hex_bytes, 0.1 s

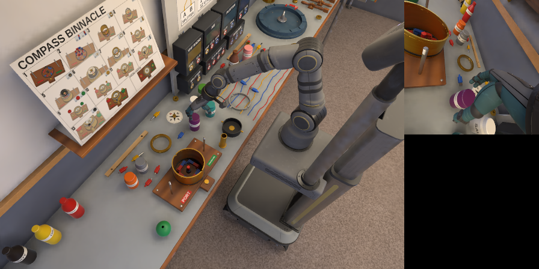R 4 941 693, 13 99 2, -98 13 -14, 70, tips 12 -2 104, 20 80 106, 5 81 105. Base. Camera 1069, 1 85 53, 100 -1 0

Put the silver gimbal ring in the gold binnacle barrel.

8087F07F98008008002148008008008008008008008008007217A8800
